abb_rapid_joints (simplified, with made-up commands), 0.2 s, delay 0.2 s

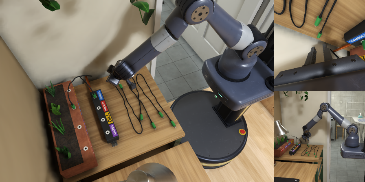R joints 9 57 75 -52 46 74, 603 -212 80, 13 -59 -80, 75 58 -31, 23. Torso joints 508. Base. Camera 740 435 906, -21 -52 -83, -92 39 0
MoveAbsJ [8.9,57.2,74.8,-51.8,46.0,74.3], v10, fine, tool0;
g_MoveTo 23.5;
Set_torso [508.0];
Set_base [0.0,0.0,0.0];

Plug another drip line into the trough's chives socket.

MoveAbsJ [11.4,59.7,71.6,-42.6,45.6,91.9], v200, fine, tool0;
Set_base [-0.1,0.2,0.0];
